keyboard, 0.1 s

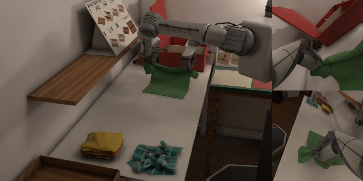R 310 775 1827, 4 100 4, -67 5 -74, 0, tips 17 41 134, 26 54 136, 6 55 135, -11 52 131. L 83 750 1919, -14 97 21, -16 19 -97, 0, tips 17 -43 135, 26 -55 136, 9 -55 136, -11 -51 131. Base. Camera 888, -2 45 89, 100 4 0

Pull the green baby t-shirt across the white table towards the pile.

R> a1 r6 s4 L> a1 r5 s4
